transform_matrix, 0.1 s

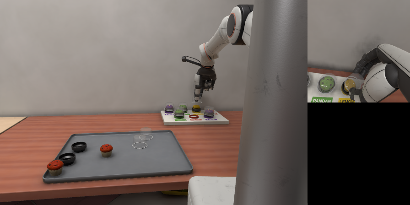R 950 32 912, 8 12 -99, 96 -27 4, 40, tips 22 35 176, 34 97 178, 9 97 177, -14 59 82, -31 59 74. Base. Camera -215 249 1143, 97 2 -22, 3 -100 0
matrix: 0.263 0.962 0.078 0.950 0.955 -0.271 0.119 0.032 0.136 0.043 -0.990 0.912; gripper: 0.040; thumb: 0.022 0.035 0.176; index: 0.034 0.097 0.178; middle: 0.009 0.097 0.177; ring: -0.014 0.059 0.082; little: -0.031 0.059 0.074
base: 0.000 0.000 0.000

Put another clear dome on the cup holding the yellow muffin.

matrix: 0.268 0.959 0.088 0.954 0.954 -0.277 0.116 0.031 0.136 0.053 -0.989 0.908; gripper: 0.026; thumb: 0.022 0.039 0.175; index: 0.033 0.094 0.177; middle: 0.009 0.096 0.178; little: -0.030 0.058 0.074
